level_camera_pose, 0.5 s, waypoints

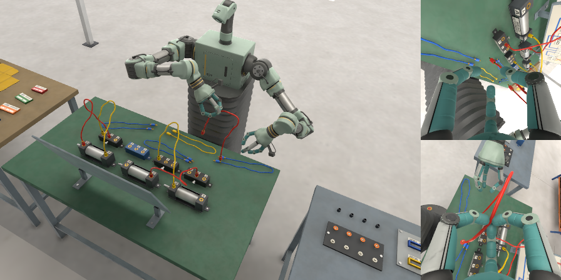R 82 849 996, 60 71 -37, -53 0 -85, 6, tips 0 -11 132, 8 6 132, -9 7 131. L 226 1003 938, -61 79 7, -49 -31 -82, 40, tips 0 28 147, 24 -14 147, -24 -14 146. Base. Camera 1234, 4 71 70, 100 -6 0
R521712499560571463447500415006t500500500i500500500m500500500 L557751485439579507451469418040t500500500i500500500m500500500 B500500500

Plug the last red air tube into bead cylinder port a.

R521712499560571463447500415000t500503498i496497497m504497497
